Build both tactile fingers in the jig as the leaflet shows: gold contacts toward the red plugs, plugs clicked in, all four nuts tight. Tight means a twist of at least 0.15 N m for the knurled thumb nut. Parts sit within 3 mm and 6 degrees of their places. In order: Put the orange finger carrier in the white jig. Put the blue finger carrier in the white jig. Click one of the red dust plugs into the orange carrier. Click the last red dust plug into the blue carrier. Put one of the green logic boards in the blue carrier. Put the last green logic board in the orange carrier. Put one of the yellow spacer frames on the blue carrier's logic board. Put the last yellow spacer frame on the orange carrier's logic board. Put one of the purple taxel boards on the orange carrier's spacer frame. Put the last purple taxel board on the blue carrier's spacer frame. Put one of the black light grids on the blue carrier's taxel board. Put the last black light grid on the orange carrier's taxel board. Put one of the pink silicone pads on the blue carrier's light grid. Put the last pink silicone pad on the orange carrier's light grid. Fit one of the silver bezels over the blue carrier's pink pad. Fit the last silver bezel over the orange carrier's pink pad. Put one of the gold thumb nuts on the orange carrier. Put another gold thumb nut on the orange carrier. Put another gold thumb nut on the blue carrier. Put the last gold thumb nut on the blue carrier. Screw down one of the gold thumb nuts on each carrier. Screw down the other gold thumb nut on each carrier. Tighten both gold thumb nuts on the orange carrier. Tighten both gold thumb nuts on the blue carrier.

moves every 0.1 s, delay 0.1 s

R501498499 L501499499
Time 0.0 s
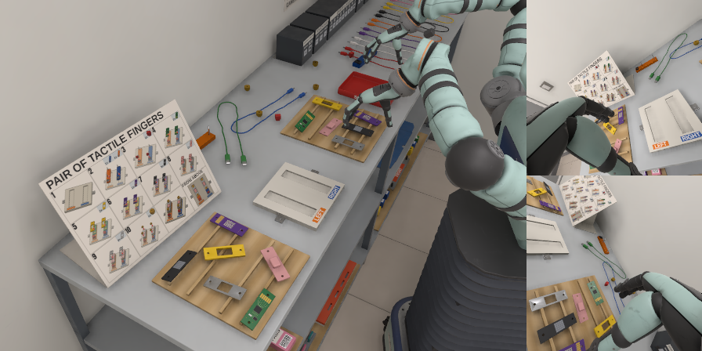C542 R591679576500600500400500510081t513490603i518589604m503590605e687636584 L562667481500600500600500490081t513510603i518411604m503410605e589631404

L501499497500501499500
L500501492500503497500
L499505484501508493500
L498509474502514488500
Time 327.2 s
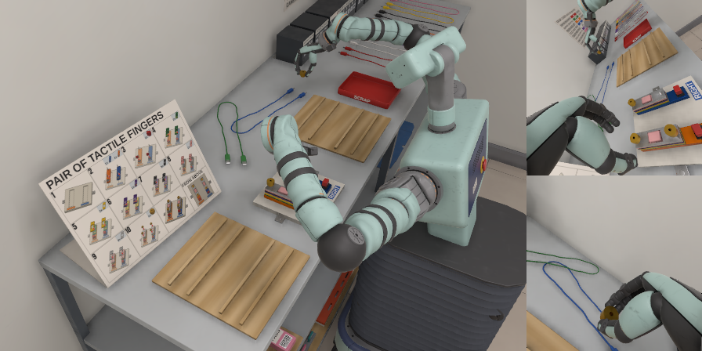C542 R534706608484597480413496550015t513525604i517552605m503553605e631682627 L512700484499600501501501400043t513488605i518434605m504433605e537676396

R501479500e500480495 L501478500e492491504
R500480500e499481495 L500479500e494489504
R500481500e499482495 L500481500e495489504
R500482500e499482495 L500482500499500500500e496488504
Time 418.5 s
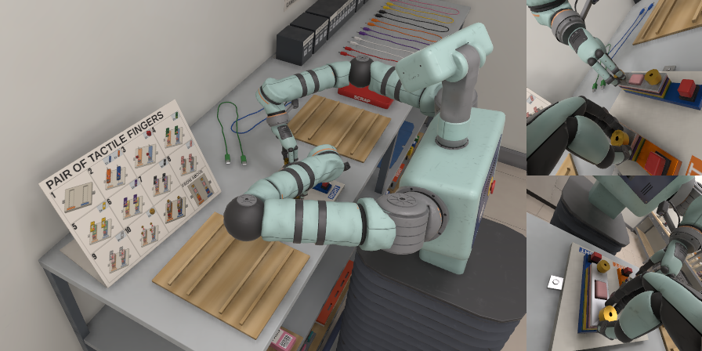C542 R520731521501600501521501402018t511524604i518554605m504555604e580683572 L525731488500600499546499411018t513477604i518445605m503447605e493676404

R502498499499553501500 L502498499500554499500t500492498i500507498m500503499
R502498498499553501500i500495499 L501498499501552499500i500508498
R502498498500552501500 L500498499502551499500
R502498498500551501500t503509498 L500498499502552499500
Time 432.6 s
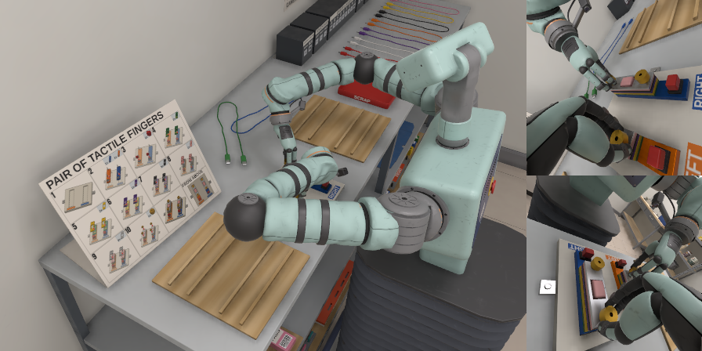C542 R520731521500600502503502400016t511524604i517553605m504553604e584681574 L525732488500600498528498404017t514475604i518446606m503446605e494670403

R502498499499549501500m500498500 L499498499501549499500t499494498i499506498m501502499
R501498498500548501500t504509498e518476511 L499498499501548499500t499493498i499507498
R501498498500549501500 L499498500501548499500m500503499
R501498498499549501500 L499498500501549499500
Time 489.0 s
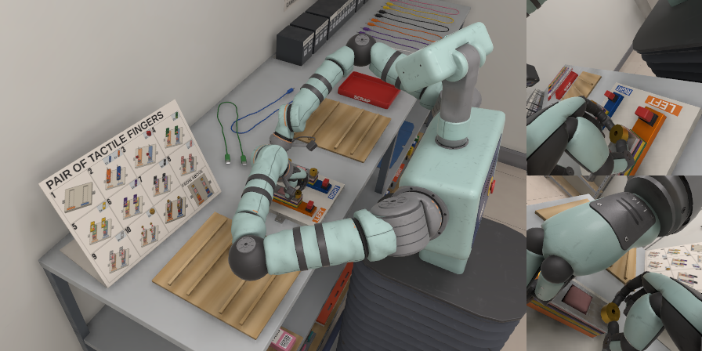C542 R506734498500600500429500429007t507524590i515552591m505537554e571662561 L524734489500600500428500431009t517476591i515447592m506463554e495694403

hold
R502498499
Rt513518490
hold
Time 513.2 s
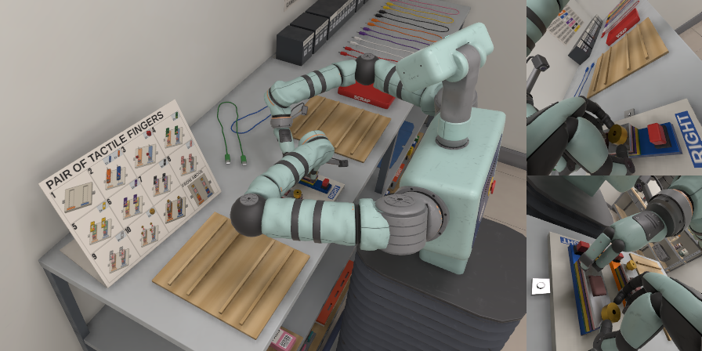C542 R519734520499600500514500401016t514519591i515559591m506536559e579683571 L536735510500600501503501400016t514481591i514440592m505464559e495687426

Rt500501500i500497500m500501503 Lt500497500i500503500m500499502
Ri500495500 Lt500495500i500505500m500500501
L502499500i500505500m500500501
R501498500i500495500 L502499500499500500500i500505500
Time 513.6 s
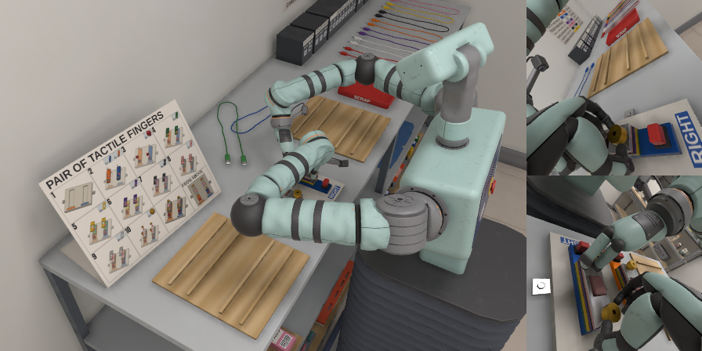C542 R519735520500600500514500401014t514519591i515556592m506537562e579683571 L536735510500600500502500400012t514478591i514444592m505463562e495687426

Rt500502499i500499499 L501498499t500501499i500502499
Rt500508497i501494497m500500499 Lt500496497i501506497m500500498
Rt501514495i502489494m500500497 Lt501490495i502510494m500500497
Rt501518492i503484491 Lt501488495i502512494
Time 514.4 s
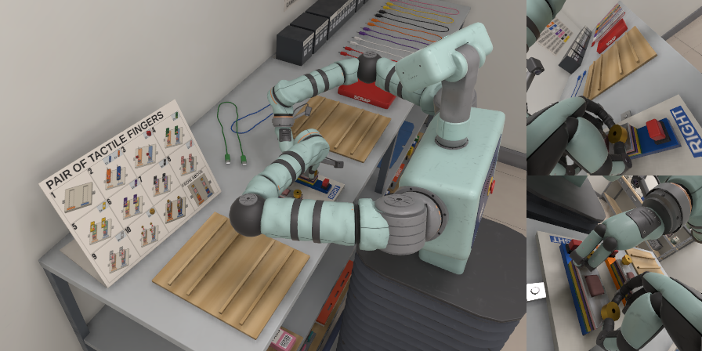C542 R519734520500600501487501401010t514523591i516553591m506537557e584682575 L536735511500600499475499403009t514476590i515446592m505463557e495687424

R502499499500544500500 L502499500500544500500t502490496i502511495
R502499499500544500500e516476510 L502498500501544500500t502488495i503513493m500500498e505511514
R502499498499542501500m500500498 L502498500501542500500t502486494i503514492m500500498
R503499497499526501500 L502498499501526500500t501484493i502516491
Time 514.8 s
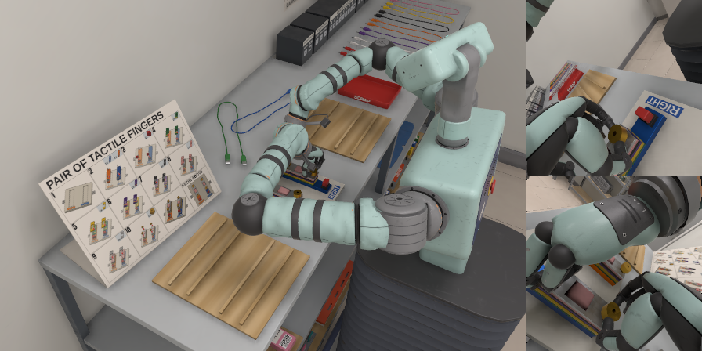C542 R519734521501600501429501430010t515523591i515553592m506537555e591672579 L537735511500600500421500439008t515476590i517447592m505463555e497690429

R503499497 L502498499500509500500t502483491i502517489m500499498
hold
Rm500501499
R501498499
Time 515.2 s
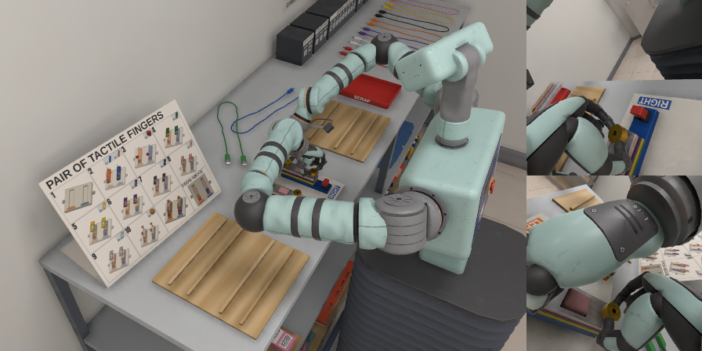C542 R519734521500600500424500435009t514523591i515553592m506537554e592671579 L537735511500600499416500445008t515476590i515448592m505463553e497690431

L502498499
hold
hold
R502499498500503501500t502515493i503485491 L502498499501502500500t501485493i503514491
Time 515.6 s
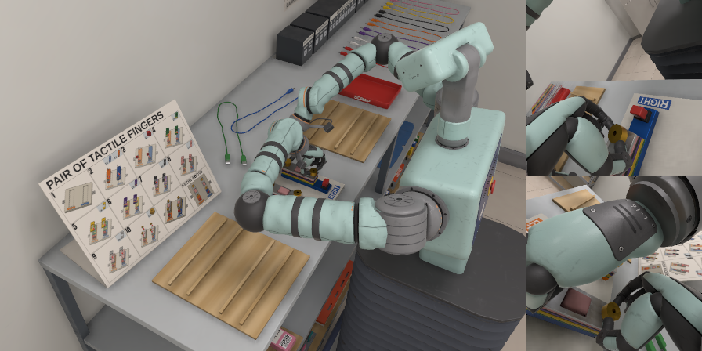C542 R519734521501600500424501435010t514523591i515553592m506538553e592671579 L537735511500600499416500445008t515476590i515448592m505462553e497690431

R502500497500506501500t501507497i501493497 L503498498501505501500t500494498i501506497
R503500497500505500500t500499500i499500500 L503498498500504501500t500501500i499500500
R503500497500500500500i499501500 L503498498500499500500i500499500
R502500497500482500500t500497500i499502500 L501499498500481500500t500502500i500498500
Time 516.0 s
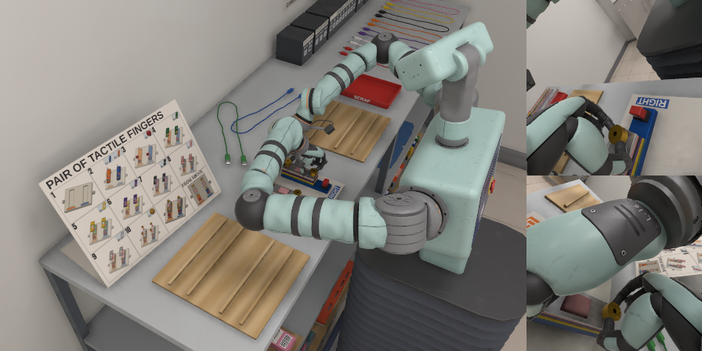C542 R519734521500600500421500439011t513522591i514554592m506538553e592670579 L537734511500600500414500449010t515477591i515446592m505462553e497690432

R501499498500463500500t501497500i500502500 L500499498500463501500t500502500i500498500
R500499498500454500500t500496501i499503500 L500499497501454501500t500504499i499496499
R500498498500452500500t500497500i499504500m500500501 L500499497501452500500t500504499e496489487
R501498498500452500500t500500499m500499504 L500498497501453500500t500502500i499497500m500500502
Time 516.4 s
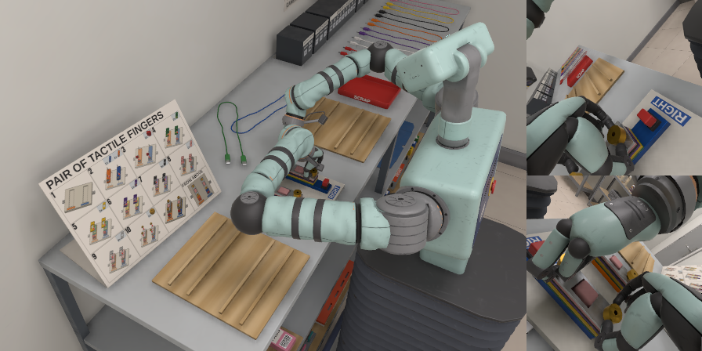C542 R519734520500600500472500404017t514519591i514558592m506538553e587679576 L537735511499600499461499408016t514481590i514443591m505462553e495685425

R501499499500456500500t500501499m500500505 L501498498501456500500t500499500i500498500m500500505
R501499499500473500500i500500499m500500505 L501497499502472500500m500502506
Rm500500505 L501497500m500501506
R501499500501498499500m500499504 Lm500500505
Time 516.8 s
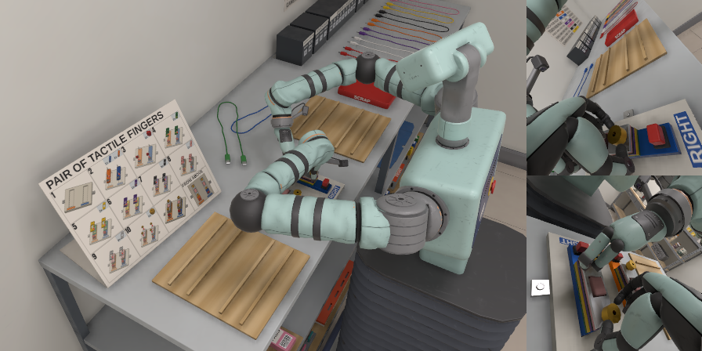C542 R519734520499600499514499401016t514519590i514559592m506538559e580682571 L537734510500600500503500400015t514480590i514441592m505464559e495684426

R501499500 L501499499500500501500
hold
Lm500500501
Rm500500501
hold
Rt501505500i501495500 Lt500495500i500505500
R501498500
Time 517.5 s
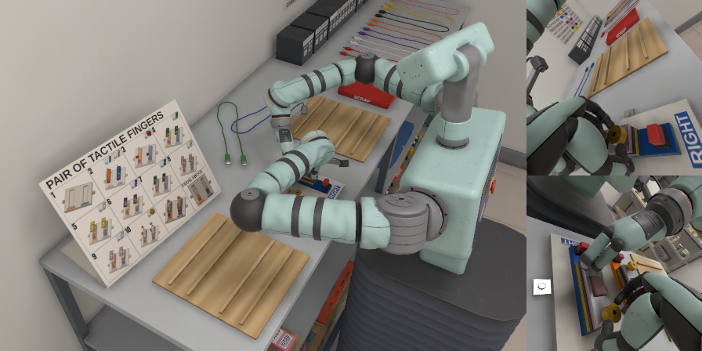C542 R519735520500600500515500401016t514520590i514559591m506537562e579682571 L537734510499600500503500400015t514480590i514441592m505463562e495684426

R501498500500501501500t501503500 Li500505500
Rt500498500i500495500 Lt500502500i501505500
R501499499500500500500t500502499i500497499 Lt500499499i501503499
Rt501510496i502491495m500500497 Lt501491496i502509495m500500498
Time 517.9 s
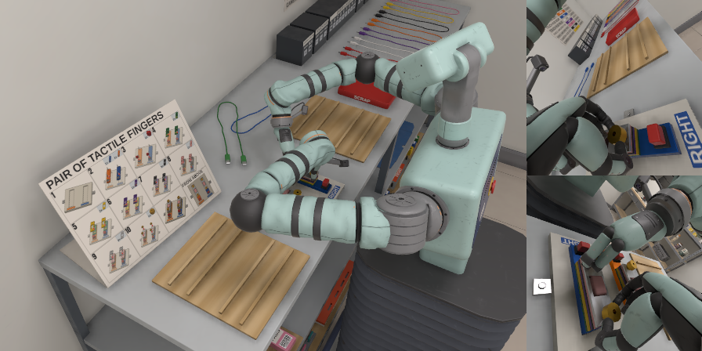C542 R519734520500600500514500401011t514521591i515553592m506537562e579682571 L537734510499600500503500400011t514478591i515446592m505463562e495684426

Rt502517493i503487492 Lt502484493i503514491m500500497
Rt502517492i503486491 Lt502484493i503515491
R502498499500510500500t502519491i502483490m500500497 L502498500500510500500t502482492i503517490m500500497
R502498499500528500500 L502498500499528500500m500500497
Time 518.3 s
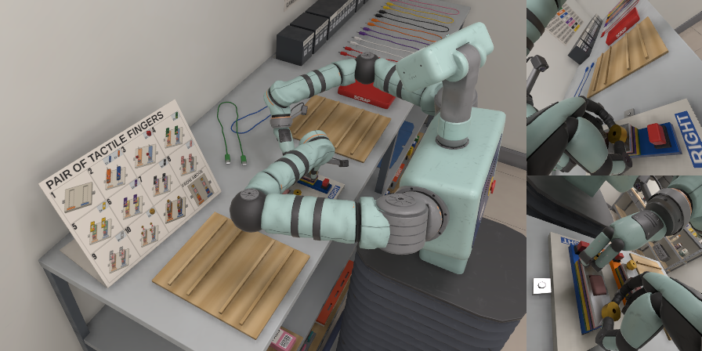C542 R519735520500600500512500401009t515523590i516553591m506537559e580682572 L537735510500600500500500400009t514476590i515447591m505463559e495684426

R502499499500540500500m500500497 L501499501499540500500e499501496
R502499499500544500500m500500497 L502499501500544500500m500500497
R502499499500544500500e517477511 L502499501501544499500
R502499499500544500500 L502499500501544499500
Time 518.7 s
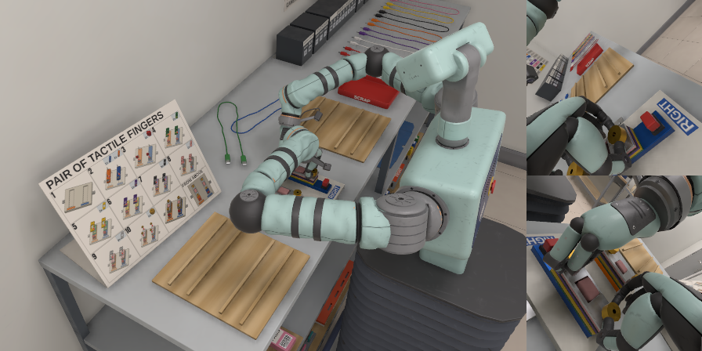C542 R519734521500600501454501411009t514523591i516553591m506537556e590675578 L537735511499600499445499417008t514476590i515447591m505463556e495685427

R503499498499534501500m500500498 L502498500501535500500t503482491m500500498
R503499497499516501500 L502498500500517500500
R502499497 L501499500500504500500
Lm500499499
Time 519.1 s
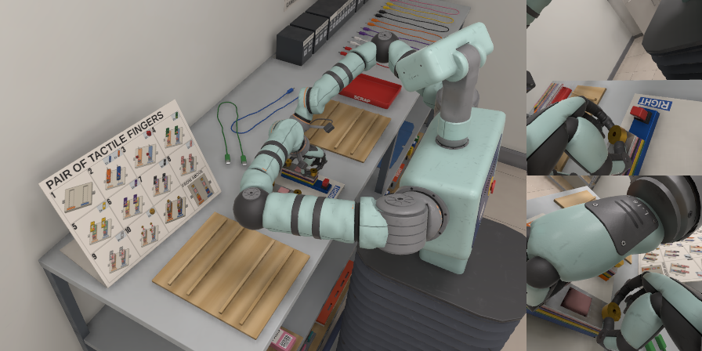C542 R519734521500600500424500435009t514524591i516553592m506537554e592669579 L537734511500600500416500445008t515476590i515447592m505463554e497687431

Rm500501499
R501498499 L501498499
hold
hold
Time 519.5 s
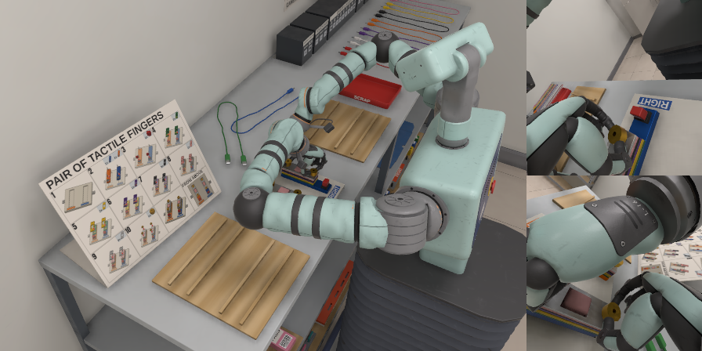C542 R519734521500600500424500435009t514524591i516553592m506538553e592669579 L537734511500600500417500445009t515476591i515447592m505462553e496687431

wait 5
R501499498500503500500t502513494i501487493 L501499499500503500500t502487494i503513494
R502499497500506500500t501504498i500496498 L502499499500506500500t501496499i501504499
R502499497500505500500t500499500i500501500 L502499499500505500500t500501500i500499500
R501499497500500500500t500498500 L501499498500500500500t500501500i499498500
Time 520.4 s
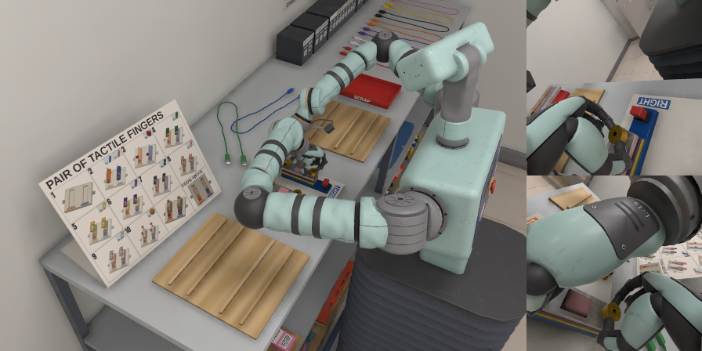C542 R519734521500600500421499439009t514524591i516553592m506538553e592668579 L537734511500600500414500449009t515476591i516447592m505462553e497688432

R501499497501483500500t500497500i500502500 L500499498500482500500t500502500i499497500
R501499498501465500500t500497500i500503500 L500499498500464500500t499503501i499497500
R500499498501456500500t500496501i500504500 L499499498500456500500t499504501i499497500
R500499498500453500500t500497500 L499498498500454500500t499502500i499497500m500500501
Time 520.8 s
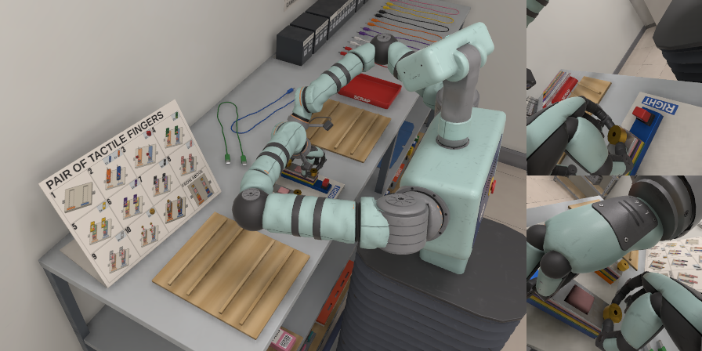C542 R519735520500600501446501416014t513520591i516556592m506538553e589675578 L537735511500600499437499422014t514479591i514443592m505462553e495683426

R501499499500452499500 L500498498500453500500t500500499m500501503e499492497
R501498499500454499500t500500499i500502500m500500501 L501498498501455500500m500500505
R501498499500471500500t501502500i499501500m500499505 L501498499502470500500m500500505
R501499499500489500500i498501500m500498506 Lm500500505
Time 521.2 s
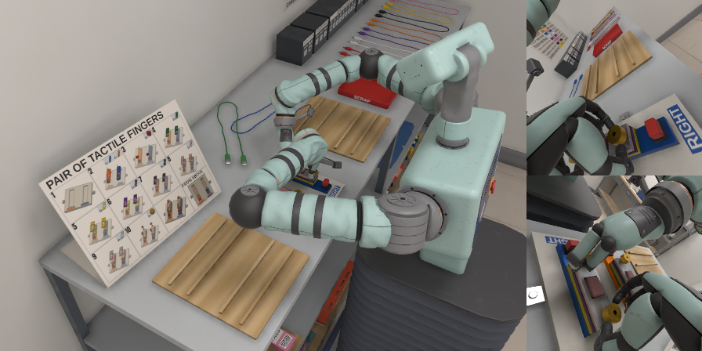C542 R519734520500600499510499401018t513518591i516559592m506538553e580681571 L537734511500600500498500400016t514480591i514441592m505463557e495681426

R501499500501498500500t500501500m500499506 L501499499500498501500m500501504
Rm500500505 Lm500501503
hold
Lm500500501
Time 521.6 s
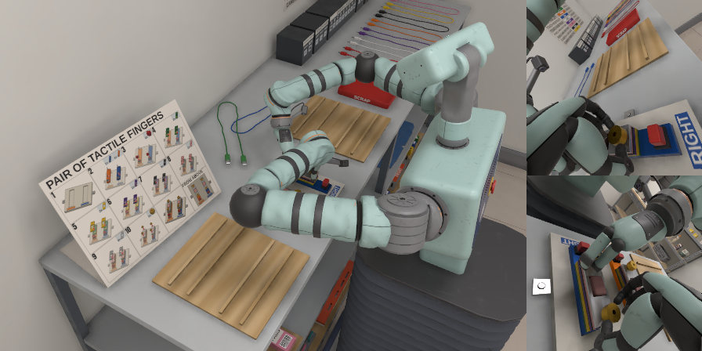C542 R519734520500600500515500401016t514519591i514559592m506536560e579681571 L537734511500600500503500400015t514480591i514441592m505464561e495681427

hold
hold
Rm500500501
L501499498
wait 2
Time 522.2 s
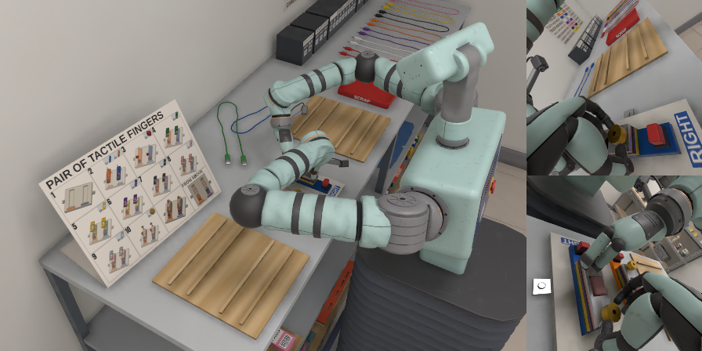C542 R519735520500600500514500401016t514519591i514559592m506537562e579681571 L536735510500600500503500400015t514480591i514441592m505464562e495681426

hold
Rt501505500i501495500 L501498500t501495500i501506500
L502498500499500500500
Ri501495500 Li501506500
Rt500499499i500497499 Lt500500499i500501499
Rt500503498i500496498m500500499 Lt500496498i501507496m500500499
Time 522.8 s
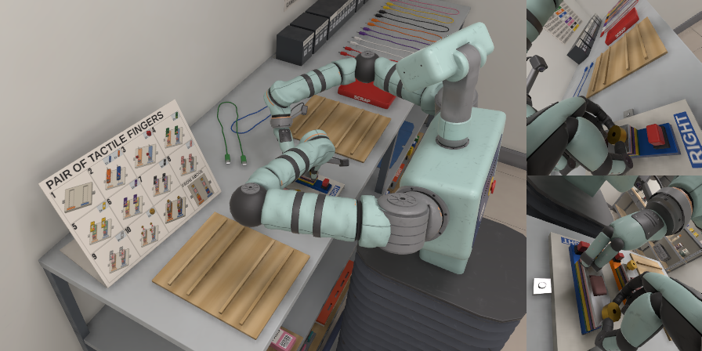C542 R519735520500600500514500401011t514521591i515554592m506537562e579681571 L537734510500600499503499400010t514477591i514445592m505464562e495681427

Rt501510496i501490495m500500497 Lt501489494i503513492m500500497
Rt502517492i503486491 Lt502484492i504518490
R502498499500503500500t502517492i503486491m500500497 L501498499501503500500m500500497
R502498499500519500500t502517492i503485492m500500497 L501498499500519500500t502483492i503518490m500500497
R502498499500535500500t502518492i501484491 L501499500499536500500
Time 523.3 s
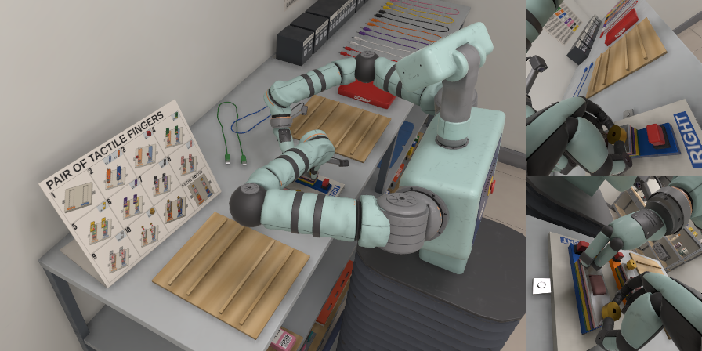C542 R519735520500600500508500400009t514523590i517553591m506537559e581681573 L537735510500600500496500400008t515476590i515446592m505464559e495680426

R502498499500542500500t503518491m500500497e523487517 L502499500500543500500m500500497
R502499499500544500500 L502498500501543500500
R502499499500545501500i503483490m500500497 L502499500501544500500
R502498498500541501500 L502498500501541499500m500500498
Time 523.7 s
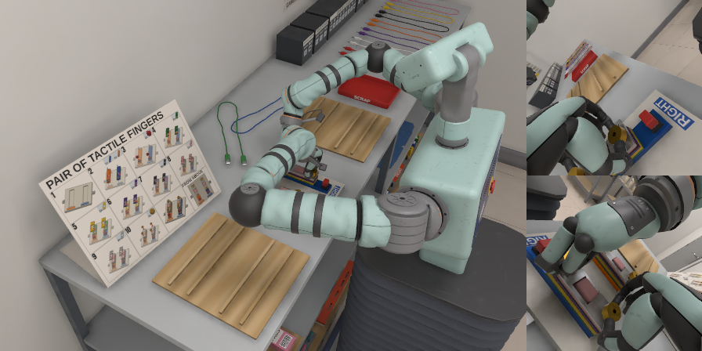C542 R519735521500600501447501415009t513524591i516553591m506537556e590672578 L537735511499600499438499422008t515475590i515446592m505464556e495682428

R502498498499525500500 L502498500501526499500
Rt504518490m500501498
L501498499500501501500m500499499
hold
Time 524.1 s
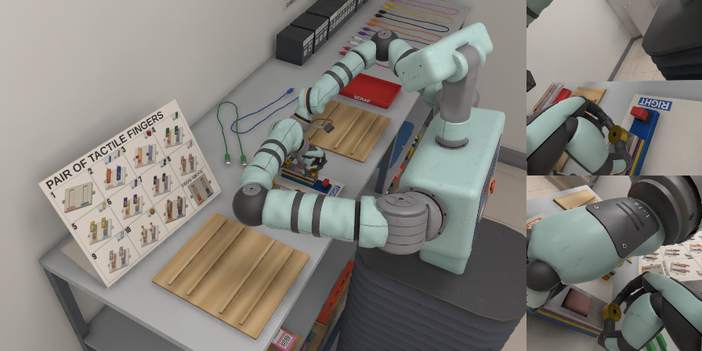C542 R519734521500600500424500435009t513524591i515553592m506537553e591668579 L537734511501600500416501445008t516476590i515447592m505463554e496685431

R501498499
hold
hold
hold
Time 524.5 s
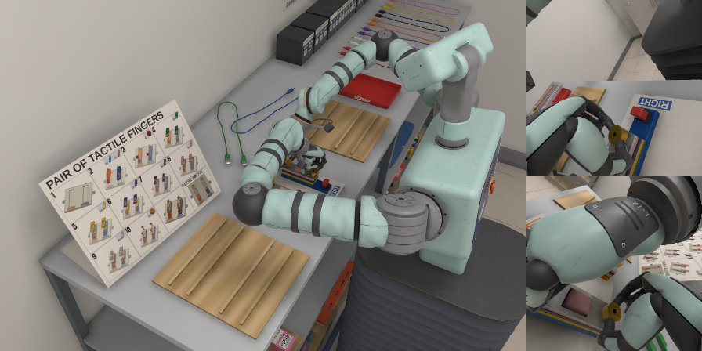C542 R519734521500600500424500435009t513524591i515553592m506538553e591668579 L537734511500600500417500445009t516476590i515447592m505463553e496685431

R501498498500503500500t504516492i503485491 L501499498500503500500t500485493i503515491
R501498497500506501500t501507497i501493497 L501499498500505500500t500494497i501507497
R501498497500505501500t500499500i499500500 L502499498500505501500t500501500i499500500
R502499497500500500500i499501500 L502499498500500501500i498499500
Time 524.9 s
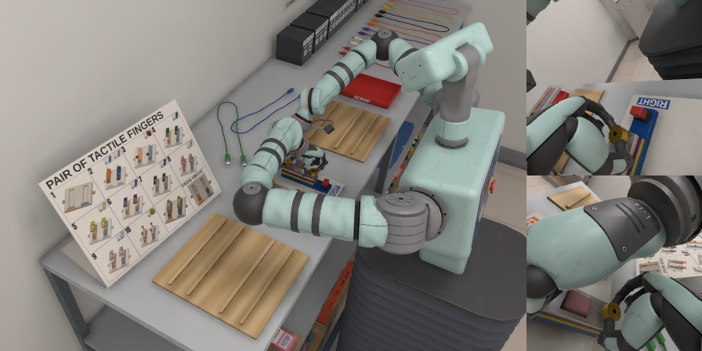C542 R519734521500600500420500439009t512523591i515553592m506538553e591667579 L537734511500600500414500450009t516476590i515447592m505463553e496685432

R501499498501483500500t500498500i499502500 L500499498500482500500t499502500i499498500
R500499498501465500500t500497500i500503500 L499499498500464500500t500503501i500497500
R500499498500456500500t500495501i500504500 L499499498500456501500t500504500i500496500
R500499499500453500500t499495500 L500498498500454500500t500504500i500496500
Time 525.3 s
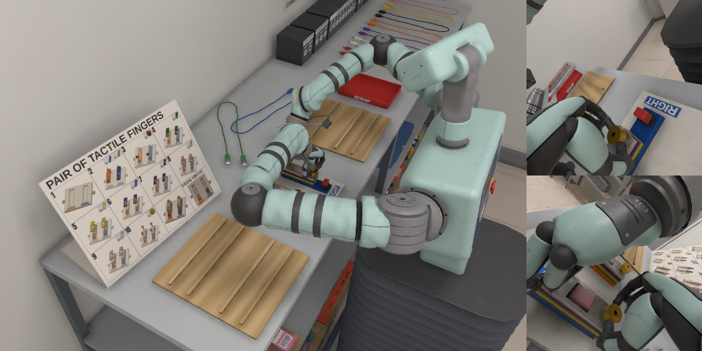C542 R519734520500600501454501411015t513520592i514556592m506538553e589674578 L537735511499600499444498417014t516479591i514443592m505463553e495679427

R501499499500452499500t499497499 L501498498501453500500t499501499i499497499m500500501
R501498499500454499500t501501499i500502500m500499504 L500498498501455500500m500501504
R501498498500471500500m500498506 L500497499502471500500m500500505
R501498498500489500500m500499507 L501497500501489500500t499499500i500501500m500500505
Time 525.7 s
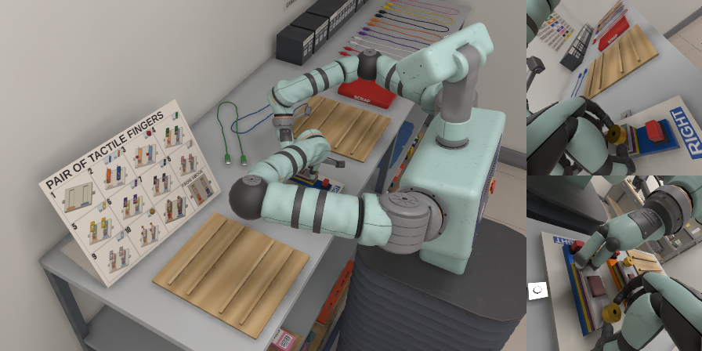C542 R519734520500600500512500401017t513518591i514559592m506537556e580681571 L536734510500600500500500400017t515481590i514440592m505463556e495676427

Rm500500505 Li500501500m500500505
Ri500500499m499501504
R501499500 Lm500500503
Rt501501500m500500501 L501499499
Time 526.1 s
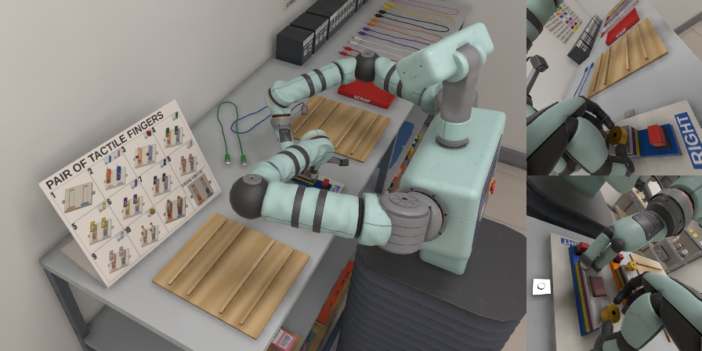C542 R519734520500600500515500401017t513519591i514559591m505537562e579681571 L537734511500600500502500400015t514480590i514441592m505463562e495676428

Rt501505500i500495500m500500501 Lt501496500i501505500
R501499500 L501499499
Rt500501499i500495500 Lt500496500i500505500
Rt500499499i500495500 L501499499t499502500i500505500
Rt500501499i500498499 Lt500497499i501505498m500500499
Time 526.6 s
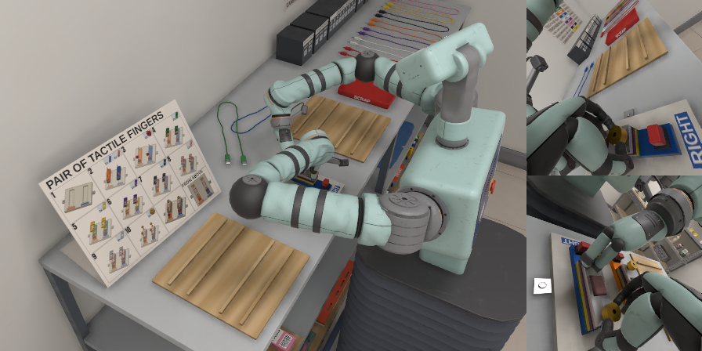C542 R519734520500600500515500401012t514521591i515554592m505537562e579681571 L537734511500600500502500400011t514478591i514445592m505463562e495676428

Rt501510497i502492496m500500498 Lt501490496i502510495m500500497
Rt501514495i502489494m500500497 Lt502484493i503515491
Lt502484492i503516490m500500497
R501498499500509500500t502514495i502487494m500500497 L501499499500508501500t502482492i504518490m500500497
R501498499500526500500m500500497 L502499499500526500500e499501494
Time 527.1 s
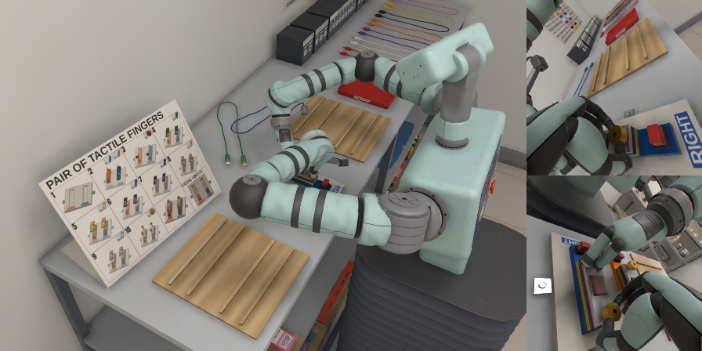C542 R519735520500600500513500401010t514523590i515553591m505537559e580681572 L536734510500600500501500400009t515476590i515446592m505463559e495676427

R501499499500539500500t502514494e522489517 L502499500499540500500m500500497
R502499500500544500500t503515493i503486493m500500497 L502499500500544500500t502483491
R502499500500544500500t503517492i503485492 L501499500501544500500
R501499499501544500500t504518491i503484490m500500498 L501499500501544500500i504518489m500500498
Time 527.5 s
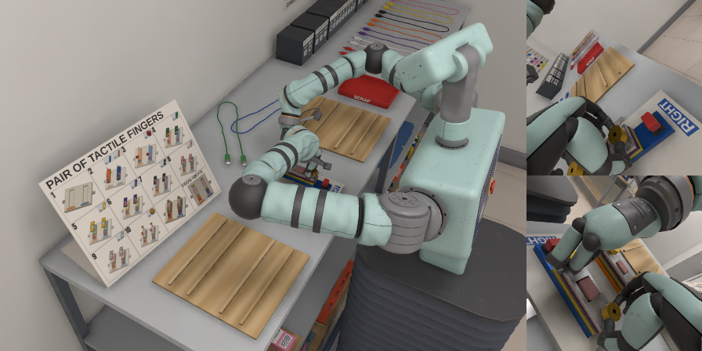C542 R519735521500600501456501410009t512523591i516553591m505537556e589673578 L537734511499600499446499416009t514476591i515446592m505463556e495677428

R502499498500536501500m500500498 L502499499501536499500
R502498498499518501500 L502499499501519499500
Rm500501498 Lm500499498
hold
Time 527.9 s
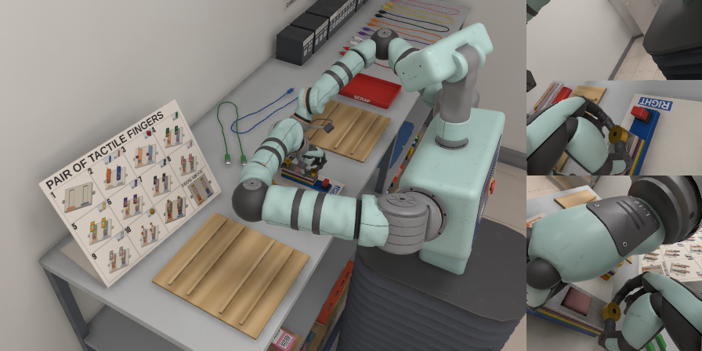C542 R519735521500600500424500436008t512524591i516553591m505537554e591666578 L537734511501600500416501445009t516476591i515447592m506463554e496682431

hold
R501498498
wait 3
Rt506518491
hold
hold
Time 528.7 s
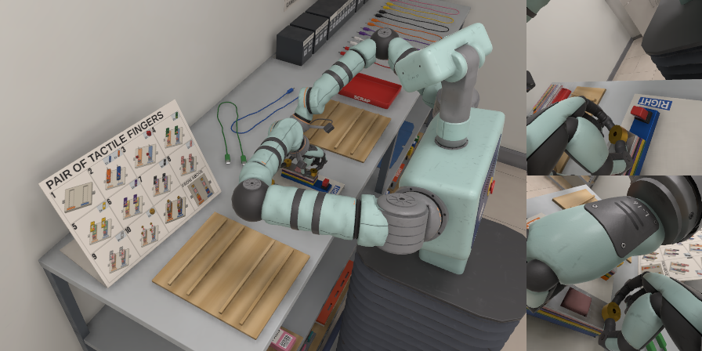C542 R519734521500600500424500435009t512524591i516553592m505538553e591666578 L537734511500600500416500445009t516476591i515447592m506462552e496682431

hold
R501498498500503500500t505514494i501487493 L501499498500502501500t500486494i503514493
R501498497500505500500t502505498i500495498 L501499498500505501500t500495498i501505498
R501499497500505501500t500499500i501500500 L502499497500505500500t500501500i499500500
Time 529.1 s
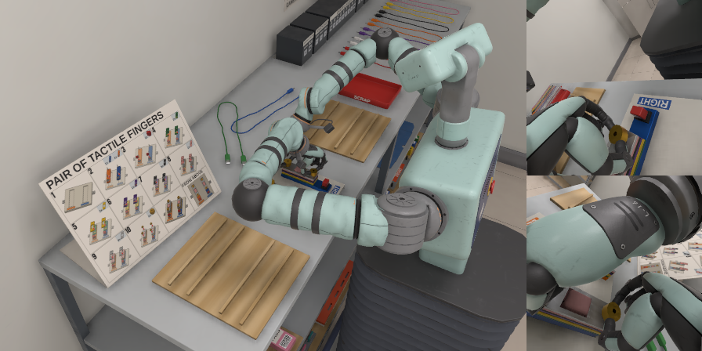C542 R519734521500600500421500438009t512524591i515553592m505538553e591665578 L537734511500600500414500448010t516476591i516447592m506462552e496682432

R501499497500500501500t500499500i501501500 L501499497500500500500t500502500i499499500
R501499498501483500500t500498500i501502500 L500499498500483500500t500502500i499498500
R501499498501466499500t500497500i500503500 L499499498500465501500t500503500i500497500
R500499498500458499500t499496500i500504500 L499499498500456501500t500504500i499496500
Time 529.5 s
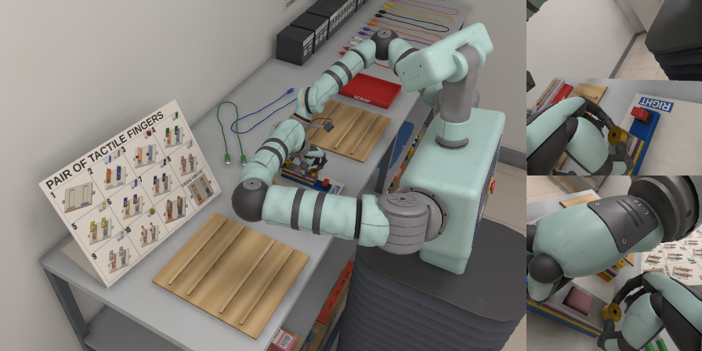C542 R519735521500600501438501421013t512521591i516555592m505538553e590669578 L537735511499600499429499429013t515479591i514444592m506462552e495679429

R500499498500454500500t499496500 L499498498500454500500t500503500
R501499498500453500500t500498500m500500501 L501498498501453500500t500501500m500500502
R501499499500454500500t501501500i499501500m500499505 L501498498501454500500t499499500m500501505
R501498499500469500500t502502499m500500505 L501497499502469500500i500500499
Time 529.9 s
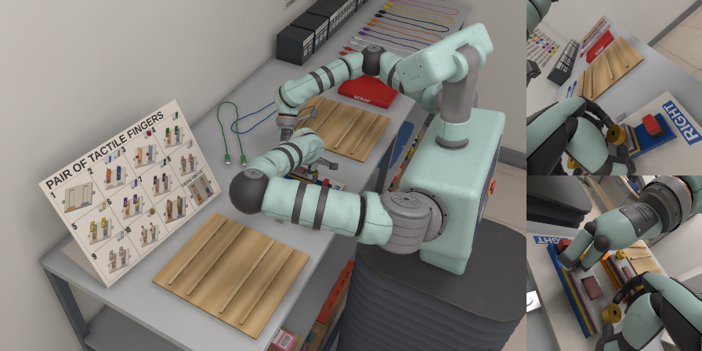C542 R519735520500600500503500400017t512518591i516558592m505537554e581679573 L537735510500600499492499400017t515481591i514441592m506462554e495671428

R501498499500488500500i499501499m500500505 L501498500502488500500m500500505
Rm500500505 Lm500500505
Ri499500500 L501499499500500501500
R501499499501500500500t501500500i499500500 L501498499m500501503
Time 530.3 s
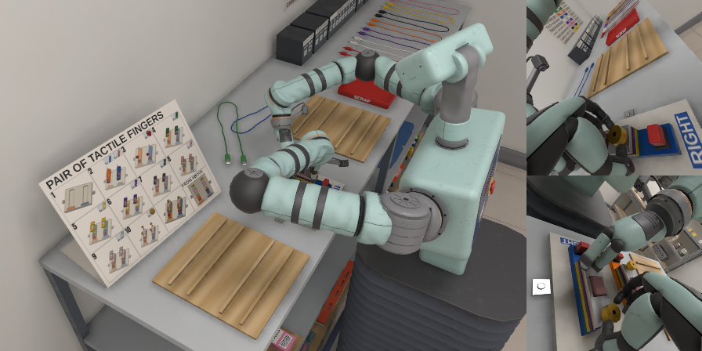C542 R519734520500600500514500401016t513520590i515559591m505537560e579680571 L537735510500600500502500400016t514480591i514441591m506463561e495672429

Rm500500501
Ri500498500m500500501 Lt500498500i500502500
Ri500495500 Lt500495500i500505500
R501498500
Ri501495500 Li500505500
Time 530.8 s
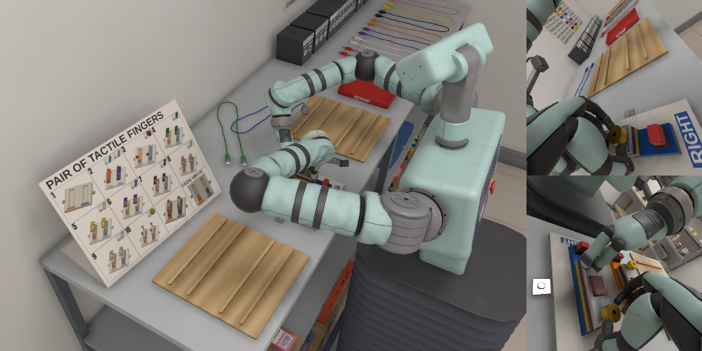C542 R519735520500600500514500401014t514519590i514556592m505537562e579680571 L537734510499600500502500400012t514478591i514444592m506464562e495672429

Lt500501499i500502499
Rt501505499i501496498 Lt500495497i501506497m500500499
Rt501512496i502490495m500500498 Lt501489495i502512494m500500497
Rt502518493i503485491m500500497 Lt502484493i503515492
Rt502517493i503485491 L502499499500501500500m500500497
